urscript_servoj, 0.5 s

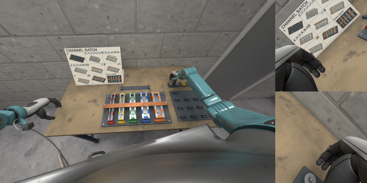R joints 23 34 -10 73 28 -54 13, 536 -437 45, 0 0 -100, 98 -21 0, 41, tips 16 19 125, 21 75 125, 4 75 126. L joints -5 50 8 122 51 -67 6, 409 355 176, 5 -3 -100, -97 25 -5, 50, tips 15 -14 124, 21 -79 125, 4 -79 125. Torso joints 399. Base. Head -15 55. Camera 109 -18 639, 55 -15 -82, -26 -97 0
servoj([0.4048, 0.5927, -0.1708, 1.2691, 0.4820, -0.9370, 0.2208]) # right
rq_move(145) # right
set_thumb([0.016, 0.019, 0.125]) # right
set_index([0.021, 0.075, 0.125]) # right
set_middle([0.004, 0.075, 0.126]) # right
servoj([-0.0959, 0.8746, 0.1376, 2.1300, 0.8844, -1.1688, 0.1073]) # left
rq_move(123) # left
set_thumb([0.015, -0.014, 0.124]) # left
set_index([0.021, -0.079, 0.125]) # left
set_middle([0.004, -0.079, 0.125]) # left
set_torso([0.399])
set_base([0.000, 0.000, 0.0000])
set_head([-0.2611, 0.9606])

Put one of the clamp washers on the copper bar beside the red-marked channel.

servoj([0.4002, 0.5895, -0.1715, 1.2731, 0.4728, -0.9330, 0.2260]) # right
set_thumb([0.016, 0.018, 0.125]) # right
servoj([-0.2777, 0.8230, 0.2281, 2.0535, 0.9091, -0.9373, -0.0753]) # left
rq_move(122) # left
set_index([0.021, -0.080, 0.125]) # left
set_base([0.000, 0.000, 0.0002])
